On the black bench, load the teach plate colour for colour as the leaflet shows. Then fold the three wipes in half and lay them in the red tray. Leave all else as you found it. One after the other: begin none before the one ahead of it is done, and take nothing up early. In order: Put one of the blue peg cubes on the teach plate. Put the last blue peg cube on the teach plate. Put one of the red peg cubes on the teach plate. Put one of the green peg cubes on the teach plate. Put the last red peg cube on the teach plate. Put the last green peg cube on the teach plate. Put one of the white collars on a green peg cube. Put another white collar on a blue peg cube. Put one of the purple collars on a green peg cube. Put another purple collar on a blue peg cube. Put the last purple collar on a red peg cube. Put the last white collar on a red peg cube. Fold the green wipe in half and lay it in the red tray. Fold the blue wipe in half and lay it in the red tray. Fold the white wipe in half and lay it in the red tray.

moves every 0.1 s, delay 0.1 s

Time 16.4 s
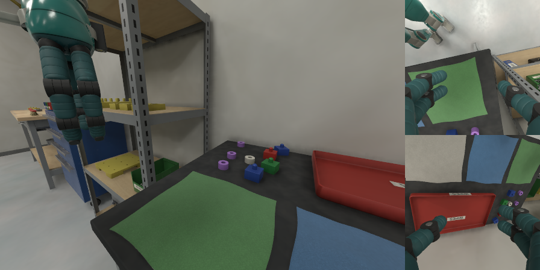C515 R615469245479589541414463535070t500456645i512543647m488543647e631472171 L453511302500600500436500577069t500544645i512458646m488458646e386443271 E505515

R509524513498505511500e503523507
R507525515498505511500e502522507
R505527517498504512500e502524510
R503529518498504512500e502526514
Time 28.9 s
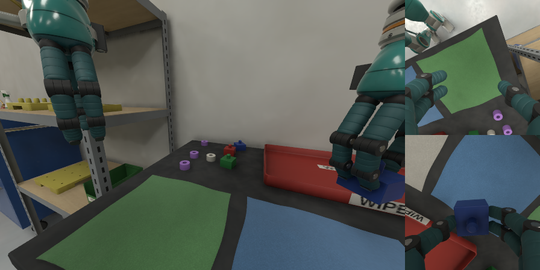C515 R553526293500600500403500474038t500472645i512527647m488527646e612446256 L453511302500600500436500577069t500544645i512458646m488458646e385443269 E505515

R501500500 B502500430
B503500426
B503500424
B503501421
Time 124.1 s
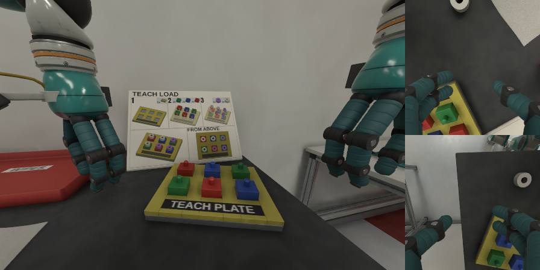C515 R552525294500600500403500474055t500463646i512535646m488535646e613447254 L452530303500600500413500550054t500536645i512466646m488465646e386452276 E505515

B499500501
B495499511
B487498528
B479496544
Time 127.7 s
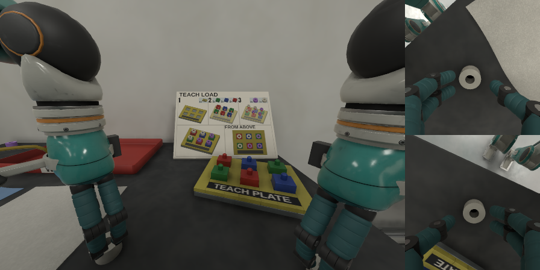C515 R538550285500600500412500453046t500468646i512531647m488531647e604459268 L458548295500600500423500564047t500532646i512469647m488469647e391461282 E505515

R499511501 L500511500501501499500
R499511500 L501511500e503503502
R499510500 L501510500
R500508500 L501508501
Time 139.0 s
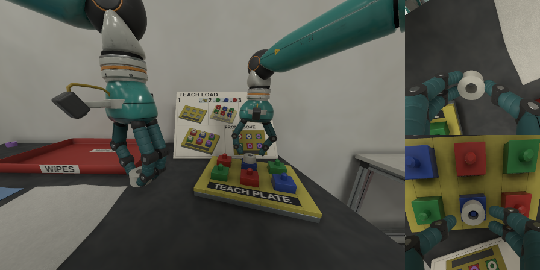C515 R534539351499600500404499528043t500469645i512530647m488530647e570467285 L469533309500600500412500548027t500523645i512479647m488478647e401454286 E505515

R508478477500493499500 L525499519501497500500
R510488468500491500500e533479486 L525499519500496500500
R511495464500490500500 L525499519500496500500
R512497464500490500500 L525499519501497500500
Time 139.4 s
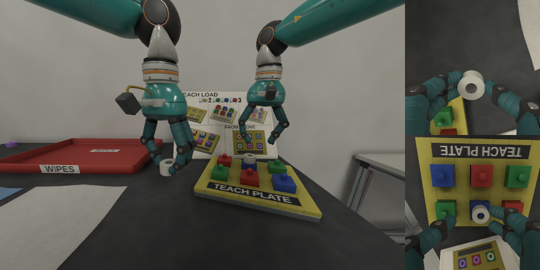C515 R537529341500600501402500519043t500469645i512530647m488530647e580458281 L480533317500600499410500543027t500523645i512479647m488478647e413456292 E505515

R512497464499490500500 L525499519501497500500
R511497463499490500500 L525499519501497500500
R511497463499490500500 L524499519501496500500
R511497463499490500500 L525499519501496500500
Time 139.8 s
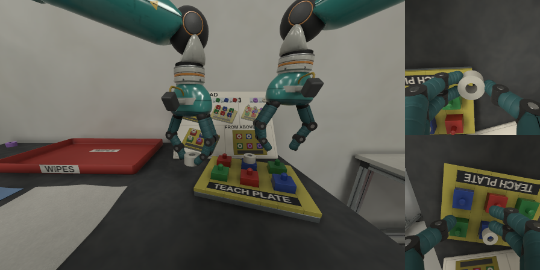C515 R542528325500600501400500504043t500469645i512530647m488530647e594453273 L491532326500600500408500539027t500523645i512479647m488478647e425458295 E505515

R511497464500490500500 L525499519500497500500
R512497464500490500500 L525500519500496500500
R512497464499490499500 L524501518501496500500
R511498466499491499500 L519507514501497500500
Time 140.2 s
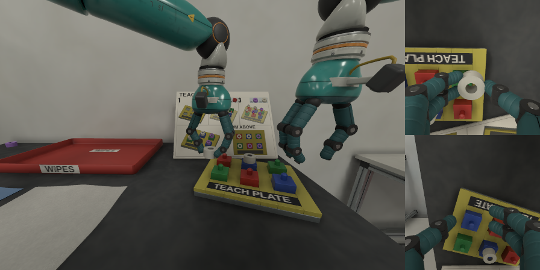C515 R547527309500600501401500489043t500469645i512530647m488530647e605450264 L502532334500600499406500533027t500523645i512479647m488478647e439461296 E505515

R509498470499492500500e515494481 L513514510
R507498477499494500500 L506516506
R505498484500495500500 L501512502
R502500492 L499508500
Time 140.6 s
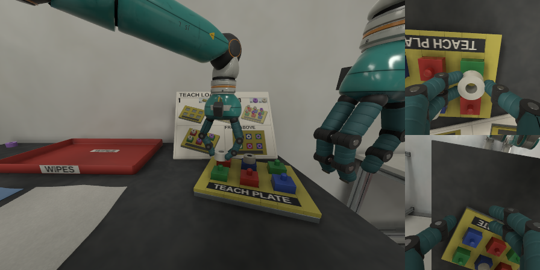C515 R551526296500600500403500477043t500469645i512530647m488530647e612448255 L508537339499600499405500530027t500523645i512479647m488478647e449466296 E505515

hold
R500500500
hold
L500500500
L500502500
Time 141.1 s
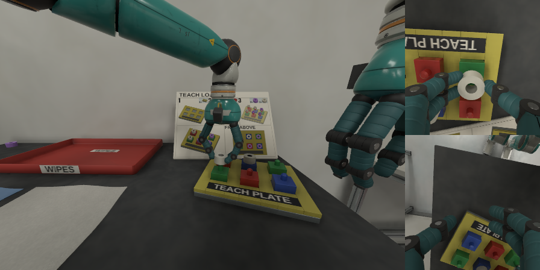C515 R552526294500600500403500475043t500469645i512530647m488530647e613448254 L508539339499600500405500530027t500523645i512479647m488478647e449467296 E505515

L500504499
L500505499
L500504500
L500504500
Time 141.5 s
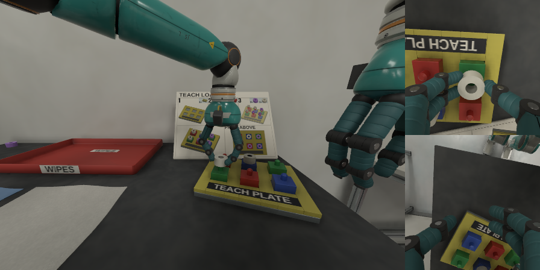C515 R552526294500600500403500475043t500469645i512530647m488530647e613448254 L508540338500600500405500530027t500523645i512479647m488478647e448468296 E505515

L500504500
L500504500
L500504500
L500505500
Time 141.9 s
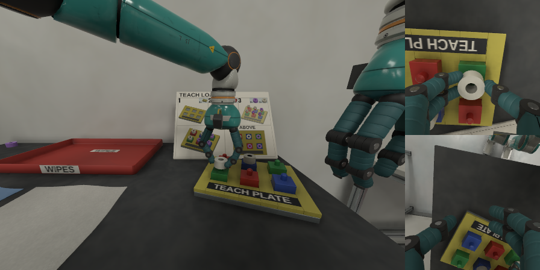C515 R552526294500600500403500475043t500469645i512530647m488530647e613448254 L508542338499600500405500530027t500523645i512479647m488478647e449469296 E505515

L500505500
L500504500
L500504500
L500504500
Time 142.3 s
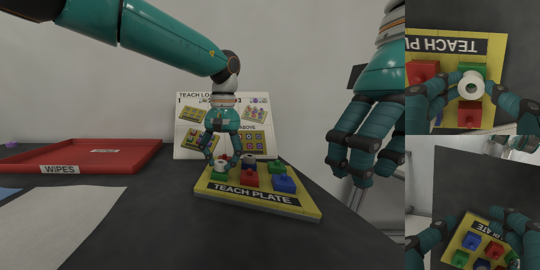C515 R552526294500600500403500475043t500469645i512530647m488530647e613448254 L508544338499600500405500530027t500523645i512479647m488478647e449470296 E505515

L500503500
hold
hold
Lt500491497i500506498m500507498
Lt500499500i500500501m500500501
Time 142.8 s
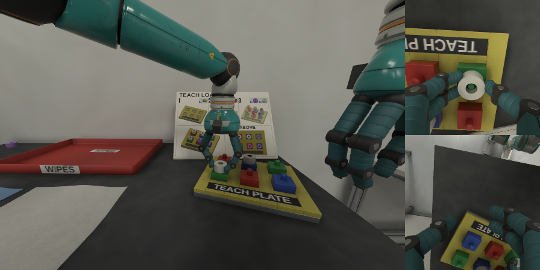C515 R552526294500600500403500475043t500469645i512530647m488530647e613448254 L508545339500600500405500530028t500523645i512479647m488478647e449470296 E505515

Lt500501500i500498500m500499500
Lt500502500i500497500m500497500
Lt500503500i500496500m500497500
Lt500507500i500492500m500493500
Lt500506500m500495500
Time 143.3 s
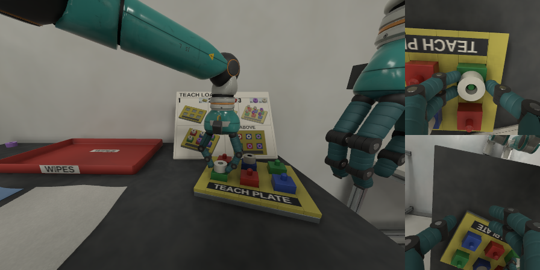C515 R552526294500600500403500475043t500469645i512530647m488530647e613448254 L508545338500600500405500530034t500526646i512476647m488475647e449471296 E505515

hold
Lt500501500
hold
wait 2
Rt500498500i500501500m500502500 L500492500t500501500i500499500m500498500
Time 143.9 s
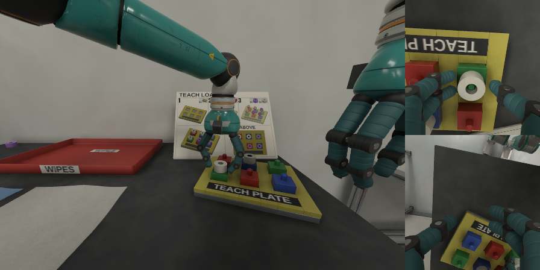C515 R552526294500600500403500475043t500469645i512530647m488530647e613448254 L508545338499600500405500530045t500531646i512470647m488470647e449471296 E505515

L500481500
L498470499
Ri500501500 L494466496
L484471490
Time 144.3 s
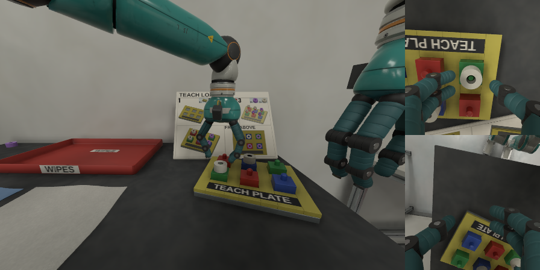C515 R552526294500600500403500475046t500468645i512531647m488531647e613448254 L507536338500600500405500530046t500532646i512469647m488469647e448466296 E505515

L474482483
L468492479499499500500
L465496478
L465498477499499500500
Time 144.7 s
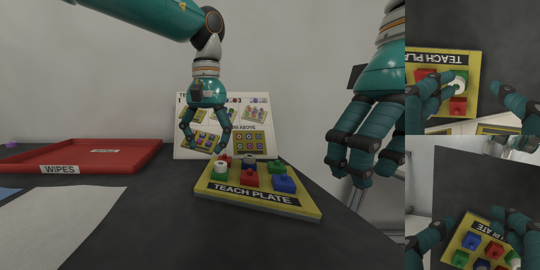C515 R552526294500600500403500475047t500467645i512531647m488531647e613448254 L495528330500600500404500530047t500532646i512469647m488468647e434458295 E505515

L466498478
L465498478499499500500
L465499478
L466499477499499500500
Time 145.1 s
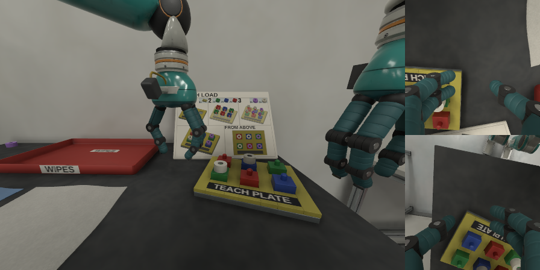C515 R552526294500600500403500475047t500467645i512531647m488531647e613448254 L480527321500600501404500528047t500532646i512469647m488468647e416454292 E505515

L466498477e465491484
L465498478500499500500e465491481
L466498479
L469497480499499500500
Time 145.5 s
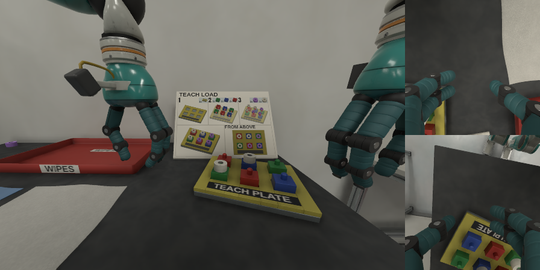C515 R552525294500600500403500475047t500467645i512531647m488531647e613448254 L465526311500600501404500527047t500532646i512469647m488468647e399451285 E505515

L472499481
L479499486
L485499491
L492500495
